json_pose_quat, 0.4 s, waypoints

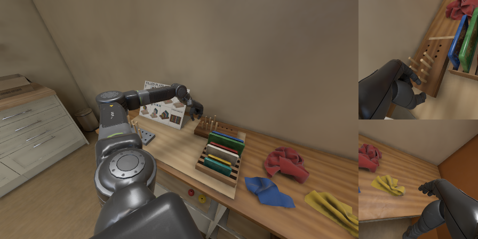R 503 -189 313, 0 0 -100, 100 0 0, 96, tips 15 -12 123, 21 106 124, 4 106 125, -13 107 122, -28 104 102. L 433 546 175, 2 0 -100, -99 15 -2, 10, tips 15 -29 124, 15 -64 126, 6 -43 74, -10 -40 66, -22 -39 59. Base. Head 60 36. Camera 46 78 611, 40 70 -59, 86 -51 -2
{"right": {"position": [0.503, -0.189, 0.313], "rotation": [0.001, -0.707, -0.707, 0.001], "gripper": 0.096, "thumb": [0.015, -0.012, 0.123], "index": [0.021, 0.106, 0.124], "middle": [0.004, 0.106, 0.125], "ring": [-0.013, 0.107, 0.122], "little": [-0.028, 0.104, 0.102]}, "left": {"position": [0.433, 0.546, 0.175], "rotation": [0.006, -0.651, 0.759, -0.008], "gripper": 0.010, "thumb": [0.015, -0.029, 0.124], "index": [0.015, -0.064, 0.126], "middle": [0.006, -0.043, 0.074], "ring": [-0.010, -0.040, 0.066], "little": [-0.022, -0.039, 0.059]}, "base": [0.000, 0.000, 0.000], "head": [1.041, 0.625]}

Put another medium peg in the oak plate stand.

{"right": {"position": [0.502, -0.189, 0.313], "rotation": [0.000, -0.707, -0.707, 0.001]}, "left": {"position": [0.293, 0.613, 0.184], "rotation": [0.010, -0.658, 0.753, -0.012], "thumb": [0.014, -0.028, 0.125], "index": [0.015, -0.065, 0.126], "middle": [0.007, -0.043, 0.074]}}
